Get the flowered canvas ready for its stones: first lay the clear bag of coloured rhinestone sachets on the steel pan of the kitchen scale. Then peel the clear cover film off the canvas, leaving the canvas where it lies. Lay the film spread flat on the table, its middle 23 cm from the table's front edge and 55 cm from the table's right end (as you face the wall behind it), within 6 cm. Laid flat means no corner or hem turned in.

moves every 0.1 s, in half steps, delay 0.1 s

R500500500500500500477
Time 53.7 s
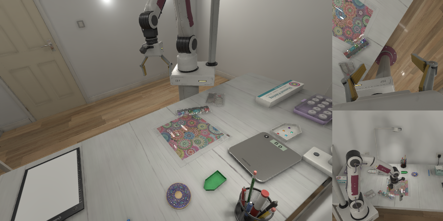C536 R478587458500600500404500528144

R521512489500494500500
R557532474500486500460
R590552459500478500460
R607562453500474500460
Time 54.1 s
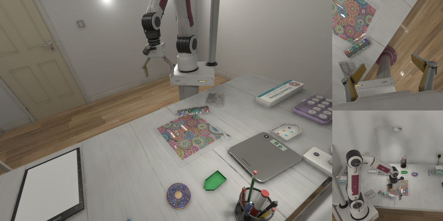C536 R483590456500600500403500524137

R611564451499474498460
R612564450499472498460
R612564450499472498461
R612566450499472498476
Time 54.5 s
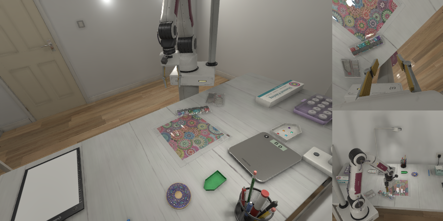C536 R501601448499600501400499509054

R604570455499476498500
R590574459499482498500
R572576468499486498500
R554578474
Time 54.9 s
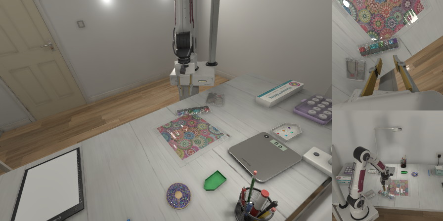C536 R517612441499600501400499496040

R542578481
R536580482
R528564488
hold
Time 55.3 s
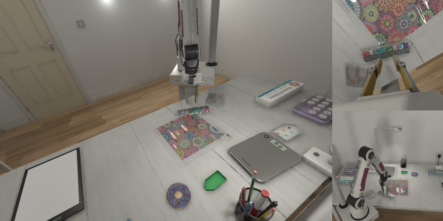C536 R525625437499600501400499493040

hold
hold
hold
R500502500
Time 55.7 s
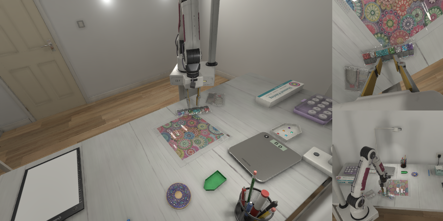C536 R526629437500600500400500493040

R502506499
R502510499
R501512497
R501512497
R501512497
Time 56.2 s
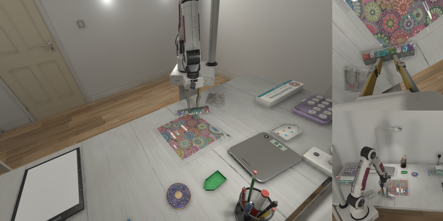C536 R526630436500600500400500493040

R501512497
R501510497
R499510498
R500508500
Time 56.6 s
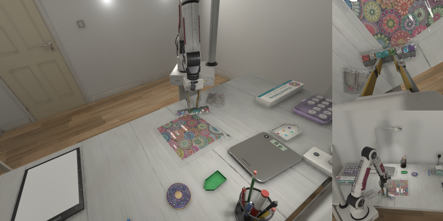C536 R526632436500600500400500493040

R500508500
R500508500
R500510500
R500510500
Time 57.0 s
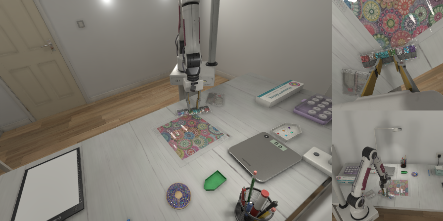C536 R526633436500600500400500493040

R500508500
R500500500
hold
hold
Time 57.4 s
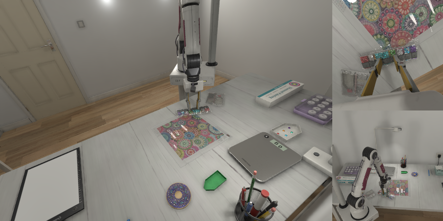C536 R526634436500600500400500493040

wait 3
R500500500500500500490
R500500500500500500490
R501502502500500500490
R501502502500500500493
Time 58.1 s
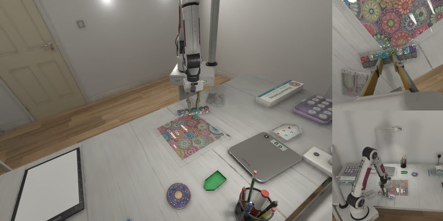C536 R526634436500600500400500493030

hold
hold
hold
hold
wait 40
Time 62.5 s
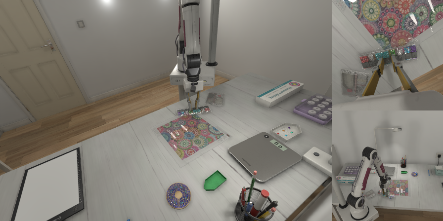C536 R526634436500600500400500493026

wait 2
R500500500500500500490
R500502500
R500504500500500500490
hold
R500504500500500500490
R500502500500500500492
R500502500500500500493
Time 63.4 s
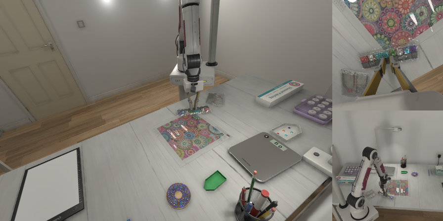C536 R526634436500600500400500493015

R500500500500500500495
hold
hold
hold
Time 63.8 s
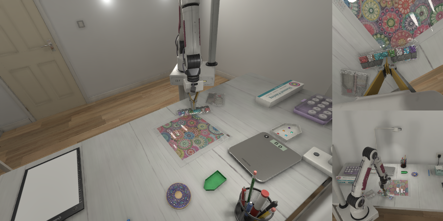C536 R526634436500600500400500493000

hold
hold
hold
hold
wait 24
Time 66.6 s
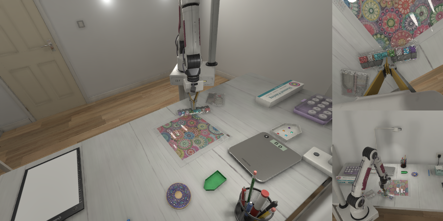C536 R526634436500600500400500493000

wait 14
R500488500
R500470500
R500446500
R500428500
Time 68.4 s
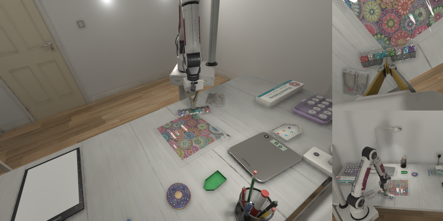C536 R526632436500600500400500493000

R500408500
R500396500
R500416500
R500450500
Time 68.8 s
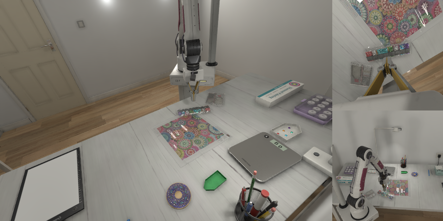C536 R526617436500600500400500493000

hold
hold
hold
R500534500499500498540
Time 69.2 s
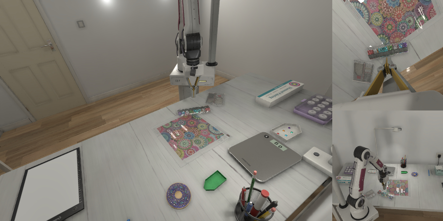C536 R526612436500600500400500493000

R503568501499498498540
R501592502499498498540
R503592501500500500540
R500576500498500501540
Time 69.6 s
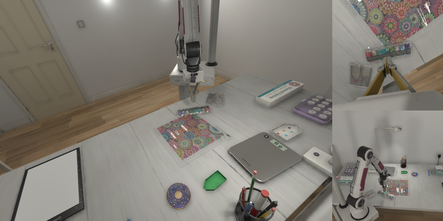C536 R526623436500600500400500493001

R500558500498500501537
R500538500
R500526500
R500516500
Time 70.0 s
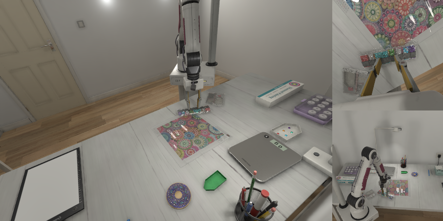C536 R526632436500600499400500493046

R500510500
hold
hold
R500504500500500500490
R500504500502500499490
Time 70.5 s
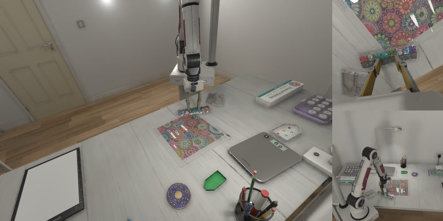C536 R526634436500600499400500493046

R500504500502500499490
hold
R501504502500500500490
R501504502500500500490
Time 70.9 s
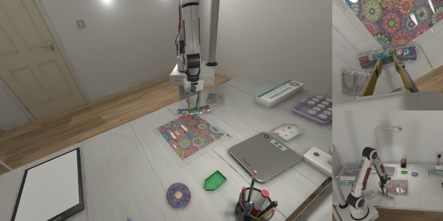C536 R526634436500600500400500493036

R501504502500500500490
hold
hold
hold
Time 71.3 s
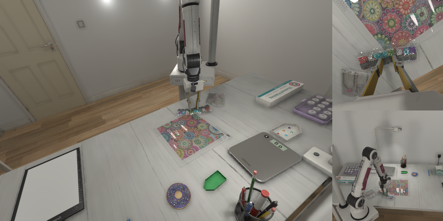C536 R526634436500600499400500493026

R500504500500500500490
hold
R500506500500500500490
hold
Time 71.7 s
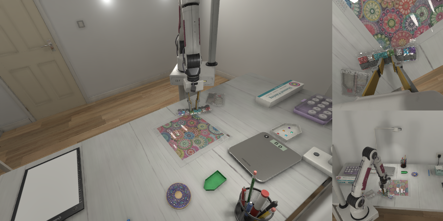C536 R526634436500600499400500493026

R501506502500500500492
R501506502502500499492
R499504503502500499495
R498504501
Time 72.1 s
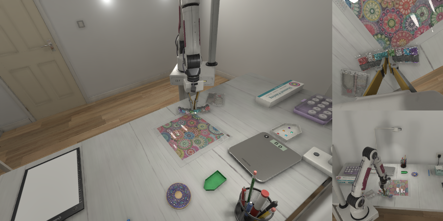C536 R527634436500600499400500493007

hold
hold
hold
hold
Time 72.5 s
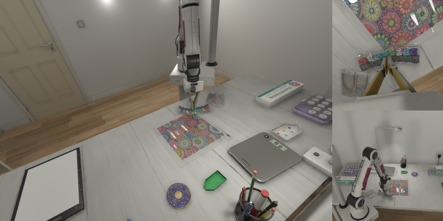C536 R526635436500600500400500493001

hold
hold
hold
hold
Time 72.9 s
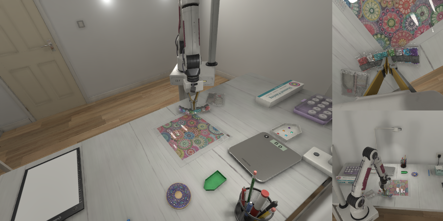C536 R526635436500600500400500493001

hold
hold
R501488502
R501468502
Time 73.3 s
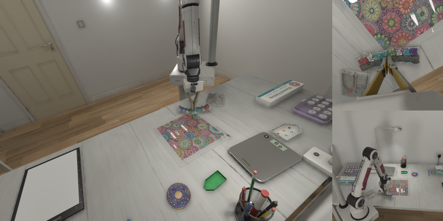C536 R526635436500600500400500493001

R500436500
R499408498
R499386498
R500380500
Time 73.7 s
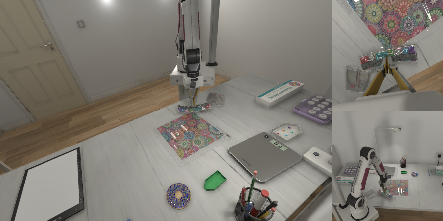C536 R526626436500600499400500493001

R501410502
hold
hold
R500498500
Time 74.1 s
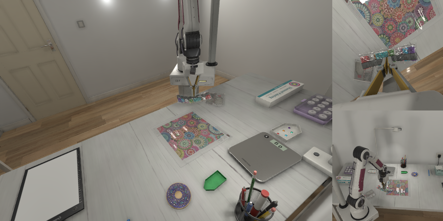C536 R526610436500600499400500493001

hold
hold
hold
R522502463497498499500
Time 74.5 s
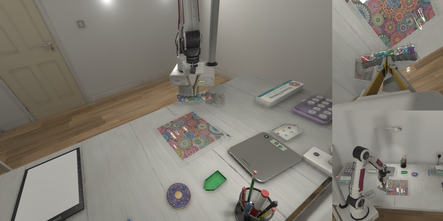C536 R526610436500600500400500493001

R545504428494496499500
R564506397493494500500
R571506390492492498500
R572504388490492499500
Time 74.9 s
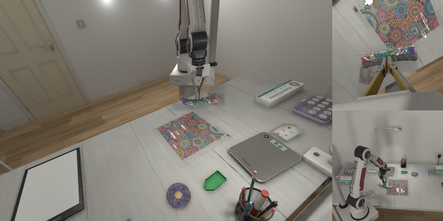C536 R533611425500600498400500491001

R572504388489492497500
R570504389489492497500
R570506389491492496500
R572506388492492498500
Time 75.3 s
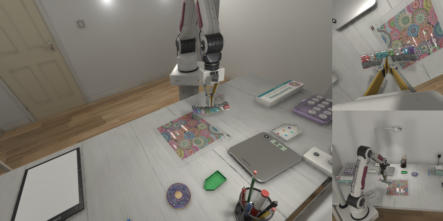C536 R545612406501600493401500486001

R572506388492492498500
R572504388490492499500
R570504389489492497500
R570504389489492497500
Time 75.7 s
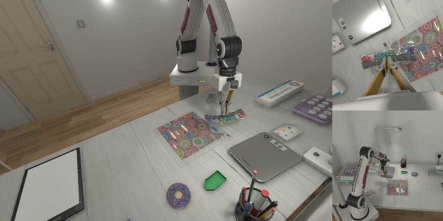C536 R557612388502599489402500481001

R570506389489492497500
R570506389489492497500
R570508389490492499500
R568514390492492498500
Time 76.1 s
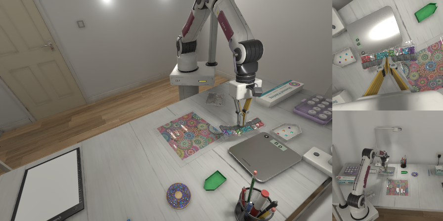C536 R569613369504599484403500477001

R563526396492494498500
R550538413
R536550433493496497500
R521556454
